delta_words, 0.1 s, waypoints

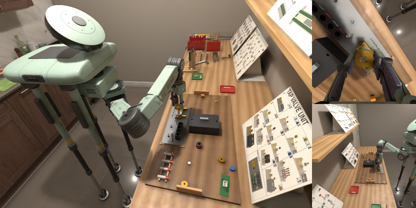R 52 610 786, 0 100 0, -57 0 82, 43. Base. Camera 727, -7 60 80, 99 12 0

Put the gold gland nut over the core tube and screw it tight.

R right 0 tipaway 0 close 6 B500499500
